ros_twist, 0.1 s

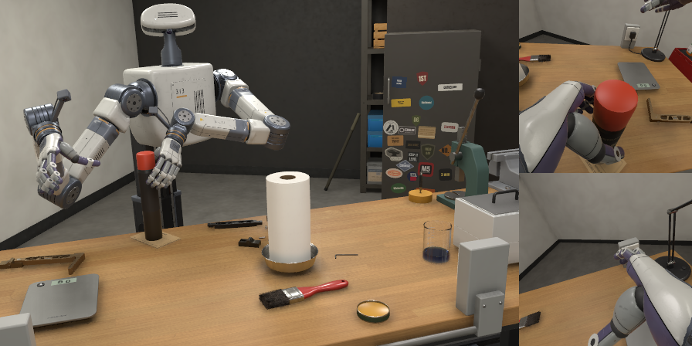R 432 -605 305, 68 36 -64, 48 -88 1, 96, tips 15 -36 106, 21 130 107, 4 131 108, -12 131 104, -30 124 85. L 252 -295 197, -31 -60 -74, -90 44 2, 73, tips 15 -2 124, 21 -90 126, 5 -91 125, -13 -90 122, -28 -91 108. Base. Camera 1503 -1202 619, -64 72 -27, 75 65 -4

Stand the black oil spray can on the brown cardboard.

right_twist: {linear: {x: 0.000, y: 0.000, z: 0.000}, angular: {x: 0.00, y: 0.00, z: 0.00}}
right_gripper: {position: 0.096}
right_thumb: {thumb_x: 0.000, thumb_y: 0.000, thumb_z: 0.000}
right_index: {index_x: 0.000, index_y: 0.000, index_z: 0.000}
right_middle: {middle_x: 0.000, middle_y: 0.000, middle_z: 0.000}
right_ring: {ring_x: 0.000, ring_y: 0.000, ring_z: 0.000}
right_little: {little_x: 0.000, little_y: 0.000, little_z: 0.000}
left_twist: {linear: {x: 0.000, y: 0.000, z: 0.000}, angular: {x: 0.00, y: 0.00, z: 0.00}}
left_gripper: {position: 0.076}
left_thumb: {thumb_x: 0.000, thumb_y: -0.011, thumb_z: -0.005}
left_index: {index_x: 0.000, index_y: 0.000, index_z: 0.000}
left_middle: {middle_x: 0.000, middle_y: 0.000, middle_z: 0.000}
left_ring: {ring_x: 0.000, ring_y: 0.000, ring_z: 0.000}
left_little: {little_x: 0.000, little_y: 0.000, little_z: 0.000}
cmd_vel: {linear: {x: 0.000, y: 0.000}, angular: {z: 0.00}}
